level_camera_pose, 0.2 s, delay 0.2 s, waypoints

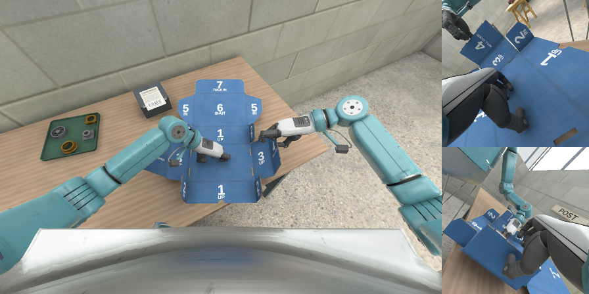R 152 474 284, -44 90 -1, -90 -44 -2, 28, tips 15 17 106, 16 77 108, 6 43 74. L -29 596 281, 1 100 1, -100 1 -2, 29, tips 16 -17 107, 16 -78 107, 6 -43 74. Base. Head 0 60. Camera 595, 0 87 50, 100 0 0
R538619321456590499410456498028t500500500i500500500m500500500 L493649320501600501400501498029t500500500i500500500m500500500 B500500500 E500500

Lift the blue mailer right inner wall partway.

R526617321471596499404471498028t501500499i500500501 L492652320500600500400500498031t497501501i500497502 E499500
